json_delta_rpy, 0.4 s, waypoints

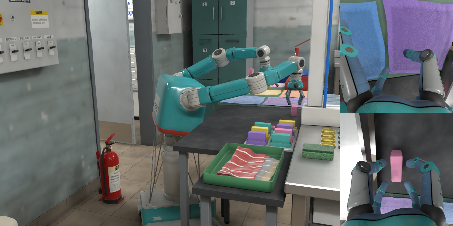R 618 -302 71, 0 0 -100, -36 93 0, 57, tips 0 -35 124, 35 0 123, 0 35 123, -35 0 124. L 612 42 111, 20 4 -98, 96 20 21, 43, tips 0 28 123, 97 0 108, 0 -29 123, -96 0 108. Base. Camera -312 -2133 509, 13 96 -24, 99 -14 -3

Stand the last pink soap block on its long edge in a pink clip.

{"right": {"position": {"x": 0.0, "y": 0.5, "z": -34.0}, "rotation": {"roll": 0.0, "pitch": 0.0, "yaw": -0.5}, "thumb": {"thumb_x": 0.0, "thumb_y": -0.6, "thumb_z": 0.0}, "index": {"index_x": 0.5, "index_y": 0.0, "index_z": 0.0}, "middle": {"middle_x": 0.0, "middle_y": 0.4, "middle_z": -0.1}, "ring": {"ring_x": -0.7, "ring_y": 0.0, "ring_z": 0.1}}, "left": {"position": {"x": -0.2, "y": 0.0, "z": 0.1}, "grip": 0.35, "thumb": {"thumb_x": 0.0, "thumb_y": 0.1, "thumb_z": 0.0}, "index": {"index_x": 0.2, "index_y": 0.0, "index_z": -0.2}, "middle": {"middle_x": 0.0, "middle_y": 0.5, "middle_z": -0.1}, "ring": {"ring_x": 0.3, "ring_y": 0.0, "ring_z": 0.2}}}
